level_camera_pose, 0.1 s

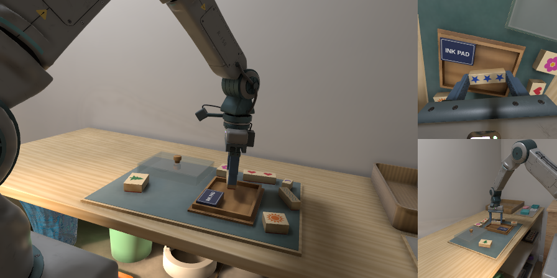R 77 268 679, 0 100 0, 3 0 100, 70. Base. Camera 341, 2 26 97, 100 -7 0
R519567420500600500503500600070 B500500500

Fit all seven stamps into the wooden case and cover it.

R530567421500600501523499597060
